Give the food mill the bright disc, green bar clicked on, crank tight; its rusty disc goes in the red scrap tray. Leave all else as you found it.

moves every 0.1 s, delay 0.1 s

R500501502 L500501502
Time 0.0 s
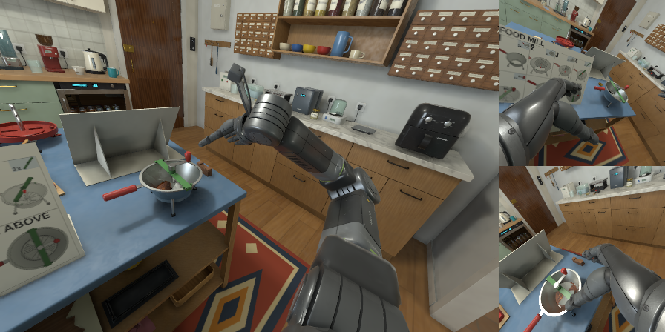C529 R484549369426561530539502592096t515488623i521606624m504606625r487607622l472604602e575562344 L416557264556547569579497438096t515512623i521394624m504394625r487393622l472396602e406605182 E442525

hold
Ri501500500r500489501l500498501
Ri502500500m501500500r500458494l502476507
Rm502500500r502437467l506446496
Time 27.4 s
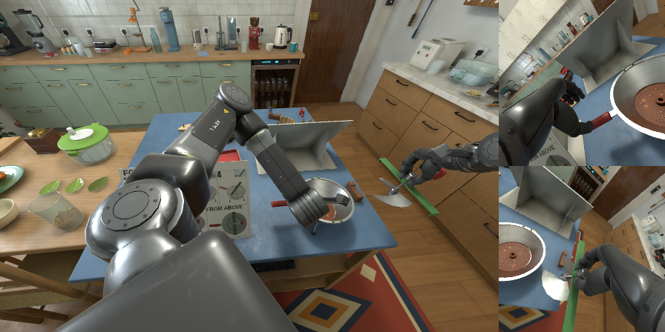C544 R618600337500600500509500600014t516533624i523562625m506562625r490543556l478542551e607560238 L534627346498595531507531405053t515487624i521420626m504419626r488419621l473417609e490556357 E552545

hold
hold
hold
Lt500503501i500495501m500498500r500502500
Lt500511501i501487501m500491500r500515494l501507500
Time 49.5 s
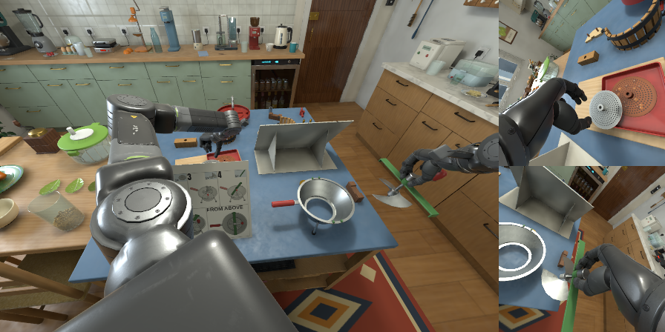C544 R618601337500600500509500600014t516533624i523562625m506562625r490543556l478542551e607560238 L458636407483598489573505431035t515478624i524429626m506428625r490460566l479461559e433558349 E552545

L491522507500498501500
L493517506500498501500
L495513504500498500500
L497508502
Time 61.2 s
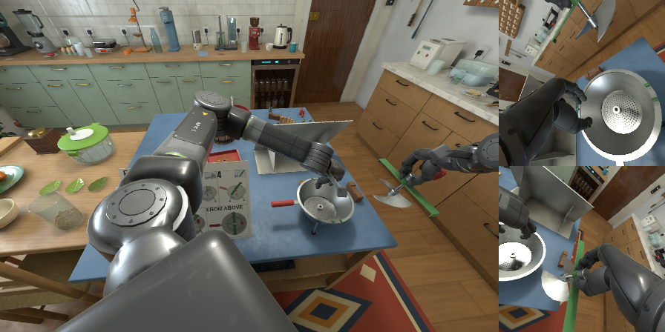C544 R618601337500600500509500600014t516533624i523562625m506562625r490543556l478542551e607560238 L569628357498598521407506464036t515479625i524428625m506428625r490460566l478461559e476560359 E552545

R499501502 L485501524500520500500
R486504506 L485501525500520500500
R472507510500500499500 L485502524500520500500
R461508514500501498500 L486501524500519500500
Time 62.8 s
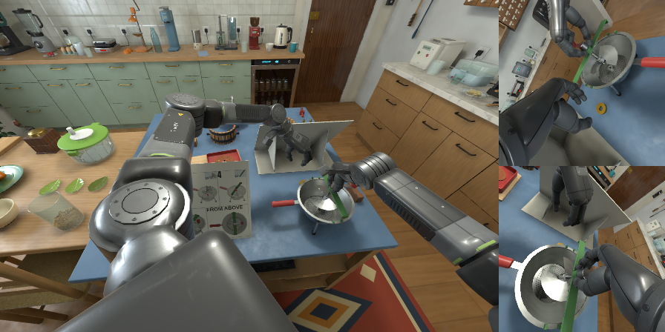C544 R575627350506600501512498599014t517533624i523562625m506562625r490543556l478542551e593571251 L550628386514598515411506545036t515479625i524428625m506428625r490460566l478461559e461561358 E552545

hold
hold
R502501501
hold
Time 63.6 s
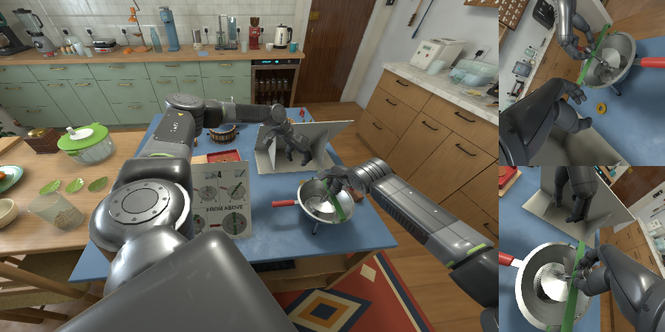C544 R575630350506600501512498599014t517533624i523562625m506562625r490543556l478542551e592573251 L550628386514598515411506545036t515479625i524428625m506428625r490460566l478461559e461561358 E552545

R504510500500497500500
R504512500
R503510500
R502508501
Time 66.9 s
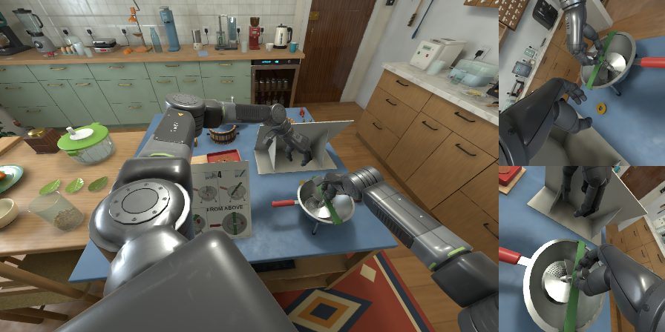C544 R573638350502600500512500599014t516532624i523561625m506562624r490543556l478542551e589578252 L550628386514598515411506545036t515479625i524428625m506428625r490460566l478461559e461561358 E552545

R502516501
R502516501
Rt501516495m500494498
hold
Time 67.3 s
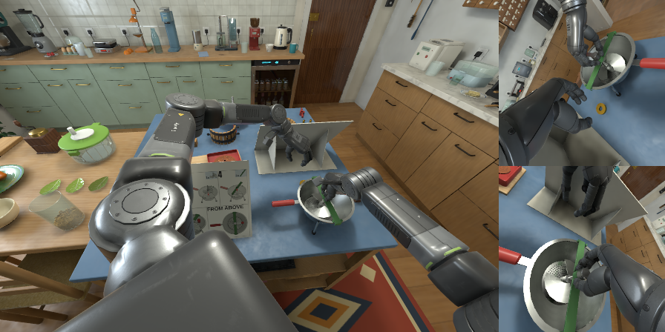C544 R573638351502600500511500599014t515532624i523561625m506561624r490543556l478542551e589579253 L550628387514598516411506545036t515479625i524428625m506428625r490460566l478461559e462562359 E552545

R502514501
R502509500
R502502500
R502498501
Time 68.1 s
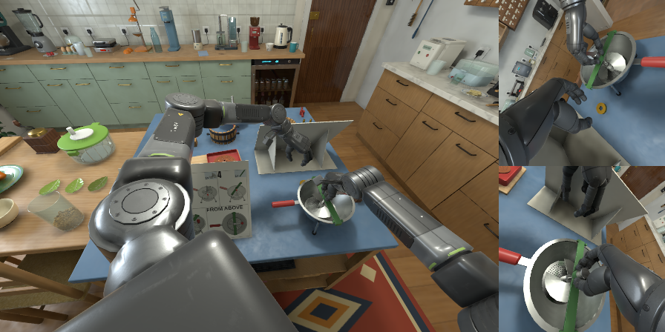C545 R573637349502600499512501599014t516533624i523562625m506562625r490543556l478542551e589578251 L550628386514598515411506545036t515479625i524428625m506428625r490460566l478461559e461561358 E552545

hold
hold
hold
R504501502
R506503502
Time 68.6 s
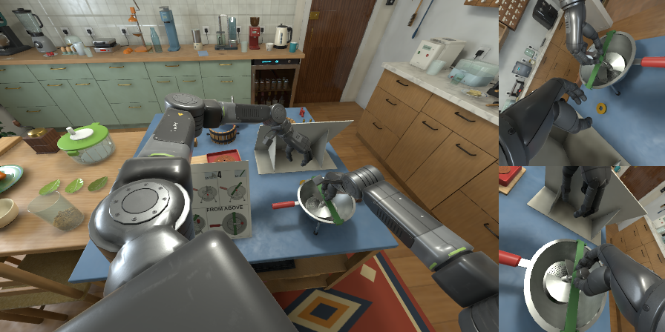C545 R573637349502600499512501599014t516533624i523562625m506562625r490543556l478542551e589578251 L550628386514598515411506545036t515479625i524428625m506428625r490460566l478461559e461561358 E552545

R505503502
R502502501t500511497m500494498
Rt500504499i500498499m500498499
Rt500499500i500501500m500501500
Rt500499500i500502500m500501500
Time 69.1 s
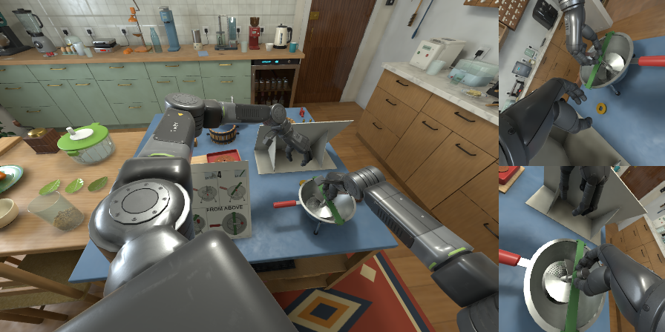C544 R574638350502600499512501599016t515532624i523562625m506564625r490543556l478542551e589578251 L550628386514598515411506545036t515479625i524428625m506428625r490460566l478461559e461561358 E552545

Rt500498500i500502500m500501500
R502502501t501498500i500503500m500502500
Rt500494500i500506500m500505500r500499501l500499501
Rt500492500i500507500m500508500r500497503l500500503
Rm500505500r500498506l500499504
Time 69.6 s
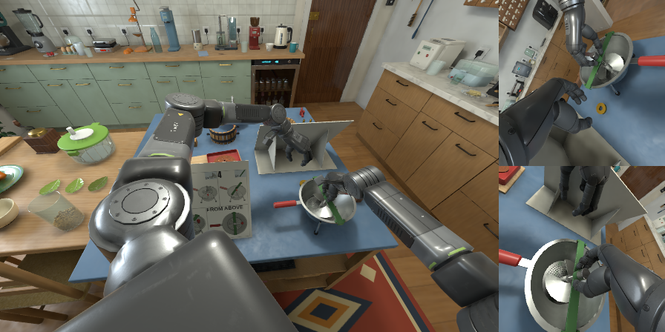C544 R574638350502600499512501599026t515527624i523568625m506568625r490542557l478541552e589578251 L550628386514598515411506545036t515479625i524428625m506428625r490460566l478461559e461561358 E552545

Rr500500505
R502500501t500497500i500502500m500501500r500500503l501497504 L501501501t500502500i500497500m500498500
R502492501t500493500i500506500m500506500r500500502l501498503 L498498502t500507500i500492500m500492500
R502481501t500494500r500500502l501499503 L494495503t500513500i500487500m500487500
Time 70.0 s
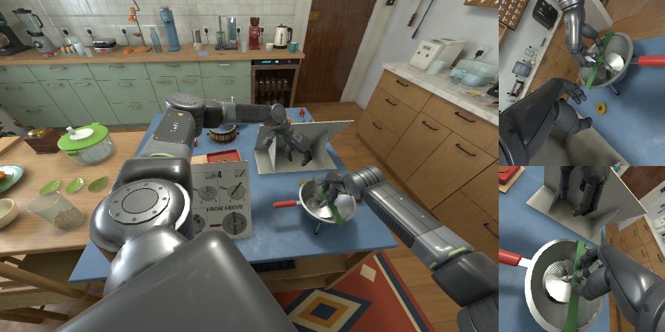C544 R574637350502600499512501599037t515521624i523572625m506573625r490540563l479539557e589578251 L550628386514598515411506545039t515480625i524426625m506426625r490460566l478461559e461561358 E552545

R502469501r500500502 L491492503t500516500i500484500m500484500
R504462500i500502500r500500502 L488490504t500516500i500484500m500484500
R511458495502500500500t500494500i500507500m500506500r500500502l500500501e520475490 L487488505
R519459489505500499500t500488500i500512500m500511500 L487488505
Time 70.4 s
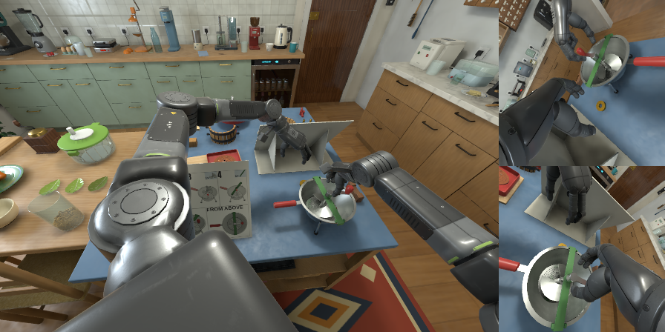C544 R575623349502600500512500599047t515516624i523578625m506578625r490540565l479539559e592573251 L545624387514598515411506545077t515499625i524407626m506407626r490460566l478461559e457560357 E552545

R528462483507500499500t500484500i500515500m500515500 L488488504
R532465480508500499500t500487500i500512500m500512500 L489490504
R533468480508500499500 L490491503
R530471481508500499500 L491493503
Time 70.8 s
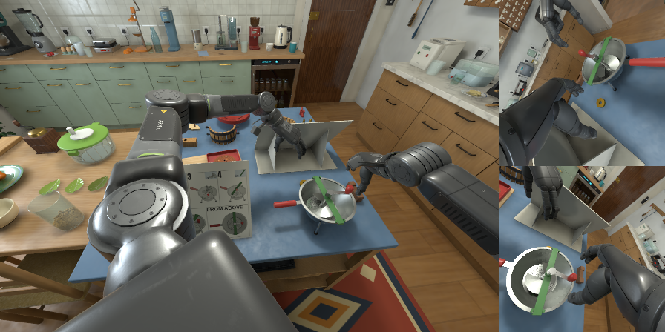C544 R586607342504599511512489599081t515499624i523595625m506594625r490540566l479539560e604566241 L539618389514598515411506545083t515502625i524404625m506404626r490460566l478461559e452558357 E552545

R524476485506500499500 L493494503
R519482488505500499500e514491479 L494495503
R512491494e508492488 L497497502
hold
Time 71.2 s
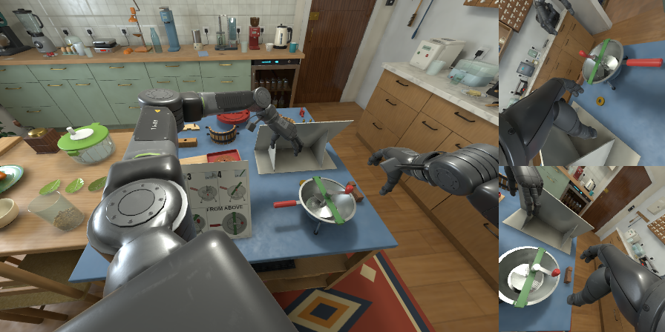C544 R594597337506598519512480597083t515497624i523596625m506596625r490540566l479539560e612563230 L536615390514598515411506545083t515502625i524404625m506404626r490460566l478461559e449557356 E552545

hold
hold
hold
hold
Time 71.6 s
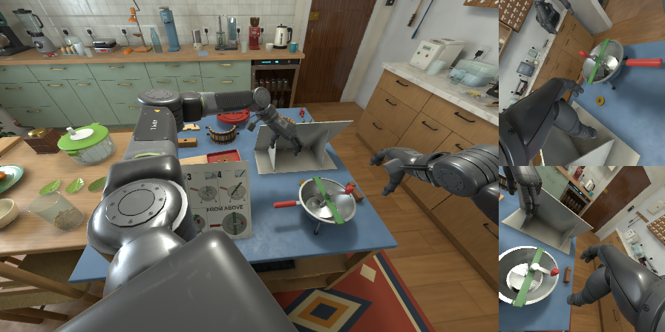C544 R595597336506598519512480597083t515497624i523596625m506596625r490540566l479539560e613562229 L536616390514598515411506545083t515502625i524404625m506404626r490460566l478461559e449557356 E552545

hold
hold
hold
hold
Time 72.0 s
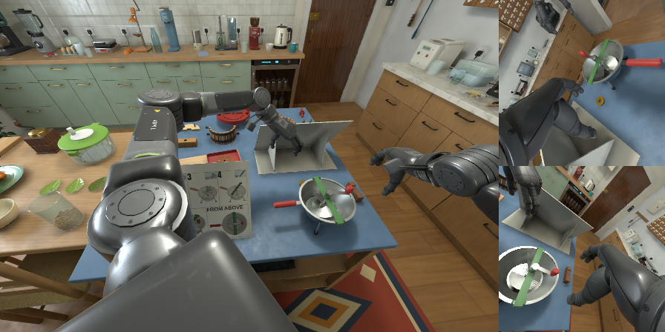C544 R595597336506598519512480597083t515497624i523596625m506596625r490540566l479539560e613562229 L536616390514598515411506545083t515502625i524404625m506404626r490460566l478461559e449557356 E552545

hold
hold
hold
hold
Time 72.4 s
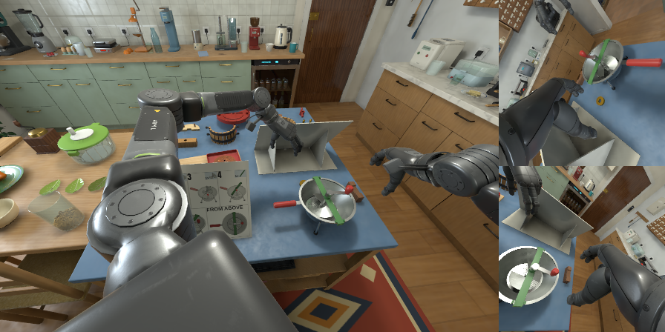C544 R595597336506598519512480597083t515497624i523596625m506596625r490540566l479539560e613562229 L536616390514598515411506545083t515502625i524404625m506404626r490460566l478461559e449557356 E552545

done
